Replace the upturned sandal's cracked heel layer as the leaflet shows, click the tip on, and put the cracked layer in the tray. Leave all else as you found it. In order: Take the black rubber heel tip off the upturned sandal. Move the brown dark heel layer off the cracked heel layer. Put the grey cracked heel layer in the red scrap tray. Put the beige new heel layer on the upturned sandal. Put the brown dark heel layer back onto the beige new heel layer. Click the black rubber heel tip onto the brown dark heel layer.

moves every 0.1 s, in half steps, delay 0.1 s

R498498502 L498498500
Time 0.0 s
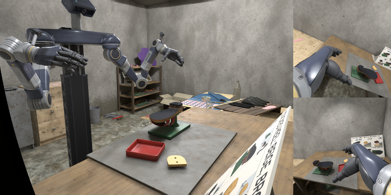C512 R440511434572556541566463434096t515488623i521606624m504606625r487607622l472604602e376553477 L545510557485555418401492513096t515512623i521394624m504394625r487393622l472396602e492549617

Rm500498500
Ri498500500m500481499r500489501l500498501
R496500500i496500500m500456485r500458494l502476507 L496498502
Ri495500500m502445462r502437467l506446496
Rm502460457r503450448l507439468
Ri498500500m502483470l505462455
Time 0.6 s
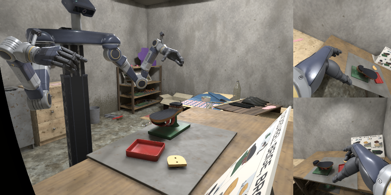C512 R440511434572556541566463434076t515488623i517605624m505552599r489549602l476561605e376553477 L545510557485555418401492513096t515512623i521394624m504394625r487393622l472396602e492549617

Rl501490465
Rm500499494l500501487
Rm500500495r500501495l501500495
Rl501501497 Lm500502500
Rr500500498l501500498 Li498500500m500519499r500511501l500502501
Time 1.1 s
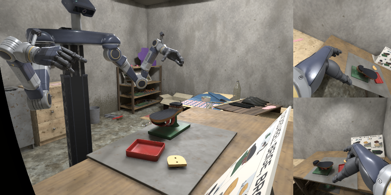C512 R440511434572556541566463434072t515488623i515605624m506543575r490540568l479538562e376553477 L545510557485555418401492513096t515512623i521394624m504394625r487393622l472396602e492549617

Rr500500499l500500499 Li496500500m500544485r500542494l502524507
Rl500500499 Li495500500m502555462r502563467l506554496
Lm502540457r503550448l507561468
Li498500500m502517470l505538455
Ll501510465
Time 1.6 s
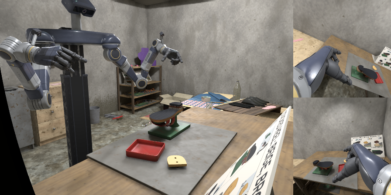C512 R440511434572556541566463434072t515488623i515606624m506544574r490540566l479539560e376553477 L545510557485555418401492513072t515512623i516396624m506455585r490460580l478459586e492549617

Lm500501494l500499487
Lm500500495r500499495l501500495
Ll501499497 B504501500
Lr500500498l501500498 B514503500
Lr500500499l500500499 B527506500
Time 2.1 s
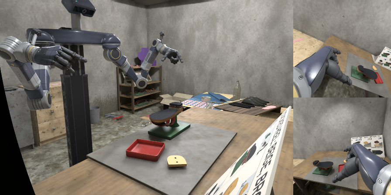C512 R440511434572556541566463434072t515488623i515605624m506544574r490540566l479539560e376553477 L545509557485554417401492513072t515512623i515395624m506457574r490460567l479461561e493549617

Ll500500499 B539508499
B546510499
B548511499
B546510500
B540508500
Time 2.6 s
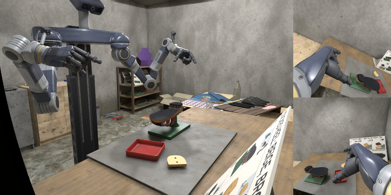C512 R458512417572556541566464434072t515488623i515606624m506544574r490540566l479539560e392553462 L564510539484555418401491513072t515512623i515394624m506457574r490460566l479461560e509549602

B530506500
B517504499
hold
hold
hold
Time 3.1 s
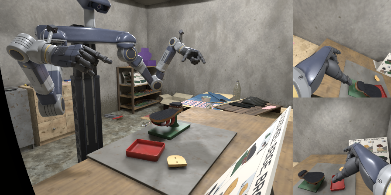C512 R466511409572556541566464434072t515488623i515606624m506544574r490540566l479539560e402553453 L572510532484555418401492513072t515512623i515394624m506457574r490460566l479461560e519549593

hold
hold
hold
hold
hold
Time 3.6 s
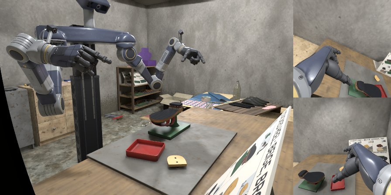C512 R466511409572556541566464434072t515488623i515606624m506544574r490540566l479539560e402553453 L572510532484555418401491513072t515512623i515394624m506457574r490460566l479461560e519549593

hold
hold
R514508518500500502500t500507502i500493502 L494510490504506498500t500493502i500507502
R532516538502498506500t500512501i500489501 L488522478510512494500t500488501i500511501
R546524556502498510500t500511501i500488501 L482532468514516492500t500489501i500512501
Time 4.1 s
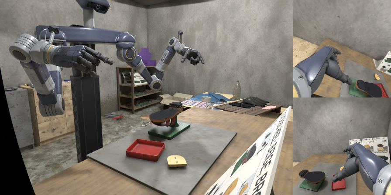C512 R469513414571557542567465434062t515494625i515598626m506544574r490540566l479539560e403555455 L570512530482558420402493517062t515506625i515402626m506457574r490460566l479461560e519550592

R556530566502498512500t500504500i500495500 L478540462516520490500t500496500i500505500
R562534574502496512500t500503500i500497500 L476546458518522488500t500497500i500503500
R562534576502496512500t500507501i500492501m500500499r500500499 L474546454520524486500t500493501i500508501m500500499r500500499
R562534576502498512500t500502500i500499500m501500500r499500500 L474546454520524486500t500498500i500501500m501500500r499500500
R564534574502498512500t500507500i500492500m500500499r500500499l500500499 L472548454520524488500t500493500i500508500m500500499r500500499l500500499
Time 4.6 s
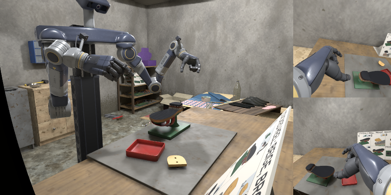C512 R484522431563563544572474435048t515503625i515588626m506544574r490540566l479539560e406559462 L565524520475571435406499535048t515497625i515412626m506457574r490460566l479461560e518552589

R564534574502498512500t501516499i501484499m500500497r500500497l500500498 L472548454520524488500t500484499i500516499m500500497r500500497l500500498e500504490
R562534576502498512500t500498500i500503500m500500501r500500501l500500501 L472548454520522488500t500502500i500497500m500500501r500500501l500500501
R562534576502496512500r500500501l500500501 L472550452518522488500l500500501
R562534574502496512500m500500502 L470552450516520488500m500500502r500500502
R564534574502498514500 L472550452514516492500i500496499
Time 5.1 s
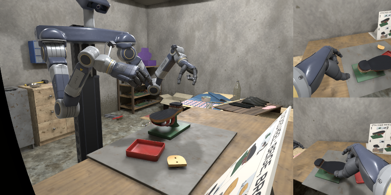C512 R502532452554570548576484437047t515504625i515589626m506543574r490540566l479539560e411561469 L558539508471585455416500555047t515496625i515411626m506457574r490460566l479461560e517554585

R564534576502498514500t500499499 L474546456510510494500t500501499
R562534576502498512500 L478538464504506496500
R562534574502498510500 L482526476
R560534572500498510500 L488512488
R556536568500498510500
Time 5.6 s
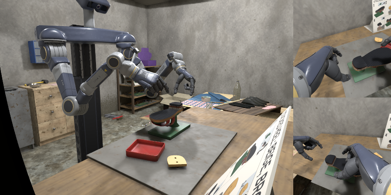C512 R521542473544575550579495439050t515502624i515591626m506543574r490540566l479539560e420560473 L552550498471588463421500561050t515498624i515409625m506457574r490460566l479461560e514558580

R548538560502498508500
R540540550
R530536538500500502500
R520530528
R508520514
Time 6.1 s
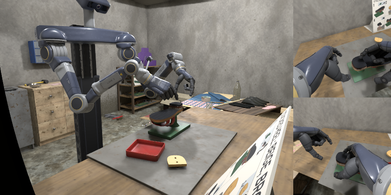C512 R532553487538577551580500440050t515502624i515591626m506543574r490540566l479539560e426558478 L552550498471588462420500561050t515498624i515409625m506457574r490460566l479461560e513559580

R500516504
R498514500
R496512500
R496506502
hold
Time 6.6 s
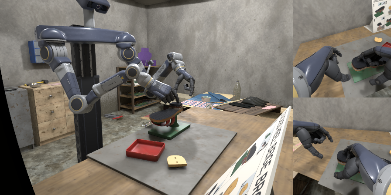C512 R533557488539576551580500439050t515502624i516591626m506543574r490540566l479539560e425559479 L552550498472588462420500561050t515498624i515409625m506457574r490460566l479461560e514559580

Ri499500499
R498504500i498500499
hold
Ri498500500
L496498500
hold
L496498500
hold
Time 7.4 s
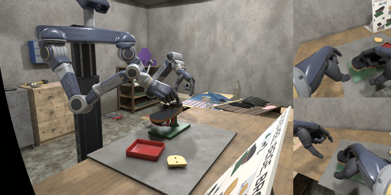C512 R533557488540576551580499440050t515502624i515591625m506543574r490540566l479539560e424559479 L552550498472588462420500561050t515498624i515409625m506457574r490460566l479461560e513559580

Ri498500500
hold
R504498494
R516486484
R528482476
R532486474i501500500
R524494480
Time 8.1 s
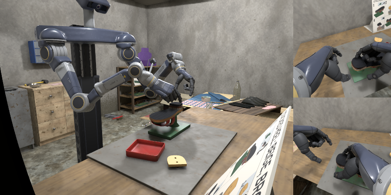C512 R537555485539577551580500440050t515502624i514591625m506543574r490540566l479539560e428556478 L552550498471588462420500561050t515498624i515409625m506457574r490460566l479461560e513559580

hold
R498498498
hold
hold
hold
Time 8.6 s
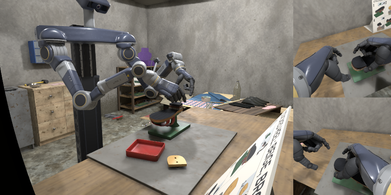C512 R541554482539577551580500439050t515502624i515591625m506543574r490540566l479539560e431554476 L552550498471588462420500561050t515498624i515409625m506457574r490460566l479461560e513559580

hold
R496498502
hold
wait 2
R498508500t499506500i500495500
R498518500
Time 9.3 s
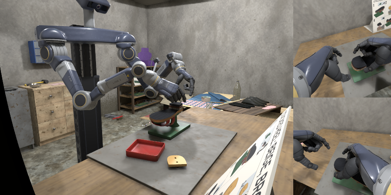C512 R541554482539577551580500439050t515502624i515591625m506543574r490540566l479539560e431554477 L552550498471588462420500561050t515498624i515409625m506457574r490460566l479461560e513559580

R498522502t500506500i500495500
R498518502t500505500i500495500
R498512502t500505500i500495500
R498508500t500505500i500495500
Ri500495500
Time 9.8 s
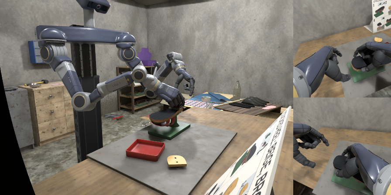C512 R541559482539577551580500439036t515511624i515582625m506543574r490540566l479539560e429556477 L552550498471588462420500561050t515498624i515409625m506457574r490460566l479461560e513559580

Rt500504500i500495500
Ri500501500
Rt501506500i501493500
Rt502523496i503476495m500500497r500501498l500501498
Rt503537490i505461488r500500497l501500497
Rt503542486i505457484m500500497r500500497l501501497
R496494502t504543485i505457484m500500497r500500497l501501497
R496490502m500500497r500500497
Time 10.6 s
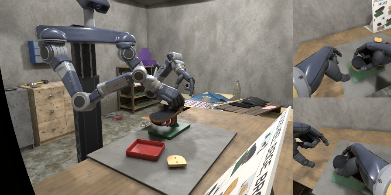C512 R541560482539577551579500439030t516516624i518578625m506544571r490540563l479539557e429556478 L552550498471588462420500561050t515498624i515409625m506457574r490460566l479461560e513559580

R496488500i505456483m500500497r500500497l500500498
R496486498i507456484m500500497r500500497l500500498
R496482498
R496476498m500500497r500501498l500501498
R494480500
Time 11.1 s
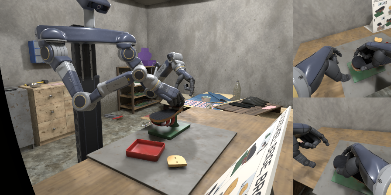C512 R541558482539577551580500439029t514517624i517579625m506544567r490540559l479540553e429555477 L552550498471588462420500561050t515498624i515409625m506457574r490460566l479461560e513559580

R498484500m500500497r500501498l500501498
R498488500
R498492502
Rt507541485i503455483m500501499r499501499
R496496500
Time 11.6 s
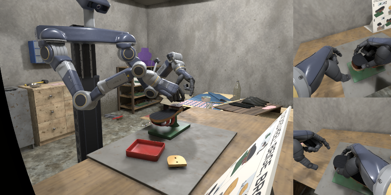C512 R541554482539577551580500439029t514517624i518579625m506544563r491541556l478542551e431554477 L552550498471588462420500561050t515498624i515409625m506457574r490460566l479461560e513559580

hold
hold
R482488486t504539487i505459486r500501500
R466474468t503534490i505464489
R448464450t502530492i503467491e478504474
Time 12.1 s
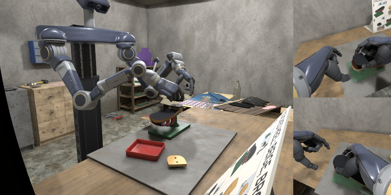C512 R540553481539577551580500439030t517517624i516579625m506545563r490542556l478542551e430554476 L552550498471588462420500561050t515498624i515409625m506457574r490460566l479461560e513559580

R432462440500502500500t502528493i501470492e472506470 L496498498
R422466438500504500500t502526494i500471493 L490502490
R418472438500506500500t502525494i502473494 L482508480e500500496
R412480441500508500500t501524495i501474495 L478510474
R410490445500508500500i503475495 L478510474
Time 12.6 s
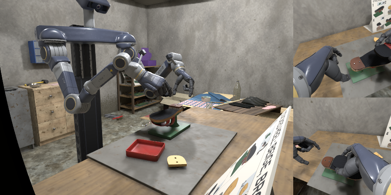C512 R522544465541576550577500437030t517516624i515578625m506545563r490543556l478542551e422557470 L550551495471588462420500561050t515498624i515409625m506457574r490460566l479461560e513559579

R410494447500510500500t500523495i503475495 L478510474
R416496450500510500500t500523495i503476495 L478510474
R434496462502508502500 L478510474
R454498476500506502500 L480510474
R476498488t500522495 L480510476
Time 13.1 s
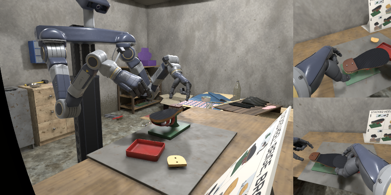C512 R500542451545576546571500430031t517516624i514578625m506545563r490543556l478542551e411562470 L545554488471588462420500560050t515498624i515409625m506457574r490460566l479461560e512561576

R492498496500500500500 L484508480
L490504488
Rt499522496i504477495 L494502496502500500500
hold
R496500502 L498498502
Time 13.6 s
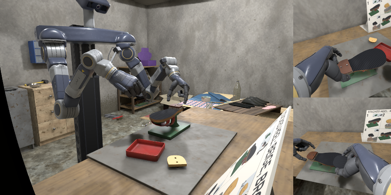C512 R497542449546577545570500429031t517516624i514578625m506545563r490543556l478542551e410562470 L542556483471588463420500561050t515498624i515409625m506457574r490460566l479461560e511562574

hold
hold
L498508500t500494500i500506500
L498518500
L498520500t500494500i500506500
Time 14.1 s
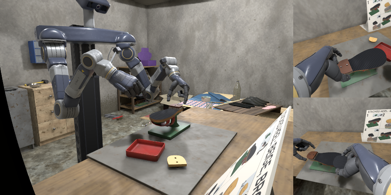C512 R497542450546577545570500429031t515515624i515577625m506545563r490543556l478542551e410563471 L542557483471588463420500561049t515497624i515410625m506457574r490460566l479461560e511562574

R498498500 L498516502t500495500i500506500
L498512502498500500500t500495500i500506500
L498508500t500495500i500506500
L498504500i500505500
Lt499500500i500501500
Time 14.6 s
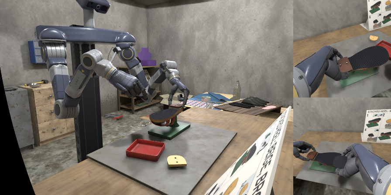C512 R497542449546577545570500429031t515515624i515577625m506545563r490543556l478542551e410563470 L542561483471588462420500561036t515488624i515419625m506457574r490460566l479461560e507564574

Lt500495500i500506500m500500499r500500499l500500499
Lt500489499i500512499m500500497r500500497l501500497
Lt501486499i501515499
Lt501486499m500500497r500500497l501499497
L496498502t501484498i502516498m500500497r500500497l501499497
L496488502m500500497r500500497
L496476498t501485498m500500497r500500497l500500498e526486502
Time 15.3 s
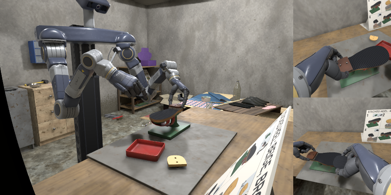C512 R497542449546577545570500429031t515515624i515577625m506545563r490543556l478542551e410563470 L542561484471588462420500561033t515487624i515421626m506456570r490460562l479460556e507564574

L486474486
L474482470m500500497r500499497l500500498
L462490456
L460498452m500500497l500499498
L468510460
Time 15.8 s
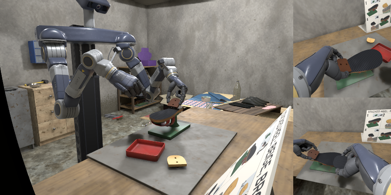C512 R497542450546577545570500429031t515515624i515577625m506545563r490543556l478542551e410563470 L538557478471588463420500561031t515485624i516423625m506456566r490459558l479460553e512562571

L476520472t502484498i501514497m500499498r499499499
L486524488
L496524498
L498516502t500485498m500499499r500499499l500499499
hold
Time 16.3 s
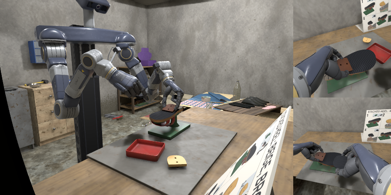C512 R497542450546577545570500429031t515515624i515577625m506545563r490543556l478542551e410563470 L533562471471588462420500561029t516484624i515424625m506455563r490459557l478459551e509564568

hold
L498502500t500488498i501511498r500499500
Lt500496500i500504500r499500500
Lt501500500i500499500r500501500
Lt500501500i500499500r500501500
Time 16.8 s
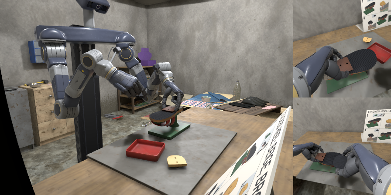C512 R497542449546577545570500429031t515515624i515577625m506545563r490543556l478542551e410563470 L533563471472588462420500561032t516486624i515423625m506455562r490458556l478458551e509564568

Lt500501500i500498500
Lt500502500i500497500
Lt500509499i500487500m500501505r500501502l500501501
Lt499510499i500484500m500501506r500501506l501502505
Lt499508500i500489500m500500506r500501505l500502504
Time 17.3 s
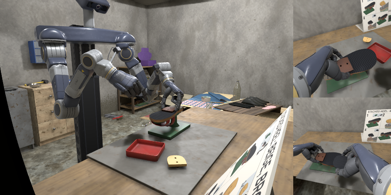C512 R497542449546577545570500429031t515515624i515577625m506545563r490543556l478542551e410563470 L533563471472588462420500561041t516492625i515418625m506455564r490459556l478459551e509564568

Lt499502500i500498500m500500506l501501506
L498496502m500501505r500499504
Lt500498500m500501504l501500504
Lr500500502l500500502
Lm500500501r500500502
